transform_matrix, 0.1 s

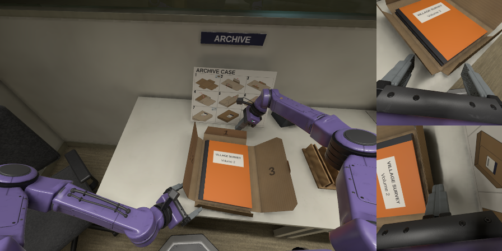R 627 -279 81, 1 38 -92, 98 -21 -7, 0. L 302 -16 82, 49 -65 -58, -84 -54 -10, 94. Base. Head -2 50. Camera 127 -3 717, 64 -3 -77, -4 -100 0
right matrix: 0.222 0.975 0.014 0.627 0.900 -0.210 0.382 -0.279 0.375 -0.072 -0.924 0.081; gripper: 0.000
left matrix: 0.250 -0.838 0.486 0.302 -0.536 -0.537 -0.651 -0.016 0.806 -0.098 -0.583 0.082; gripper: 0.094
base: 0.000 0.000 0.000
head: -0.042 0.879

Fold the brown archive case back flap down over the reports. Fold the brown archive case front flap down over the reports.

right matrix: 0.218 0.976 0.025 0.601 0.903 -0.211 0.373 -0.275 0.369 -0.058 -0.927 0.076
left matrix: 0.356 -0.713 0.604 0.322 -0.471 -0.695 -0.542 -0.022 0.807 -0.091 -0.584 0.082
